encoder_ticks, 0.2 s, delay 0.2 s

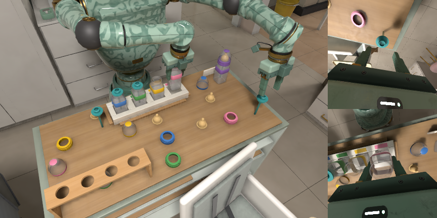R joints 112 2 -99 83 -101 102 -133, 446 53 128, -17 0 -99, 1 100 0, 50. L joints 107 25 -91 40 122 -103 47, 707 298 160, 17 -2 -98, 1 100 -1, 62. Torso joints 252. Base. Camera 1050 -308 725, -58 30 -76, 46 89 0
3323,2069,922,2991,900,3214,533,50,3267,2331,1018,2498,3438,879,2578,62,252,0,0,2048

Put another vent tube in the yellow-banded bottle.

3309,2067,917,2986,897,3204,534,44,3260,2344,1016,2526,3433,888,2588,49,252,0,0,2048
